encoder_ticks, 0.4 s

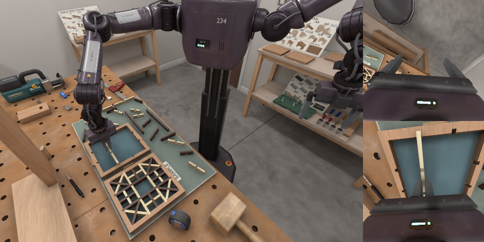R joints 94 42 -126 75 -58 11 65, 543 -326 53, 0 0 -100, -87 50 0, 7. L joints 14 129 -19 125 -65 29 120, 329 433 291, 0 0 -100, 0 100 0, 110. Torso joints 877. Base. Camera 906 192 702, -67 -29 -68, -38 92 -2
3112,2529,620,2897,1388,2170,2782,7,2205,3516,1828,3465,1308,2383,3409,110,877,0,0,2048

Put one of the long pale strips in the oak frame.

3110,2527,621,2896,1389,2170,2784,0,2206,3516,1828,3465,1308,2383,3409,110,877,0,0,2048
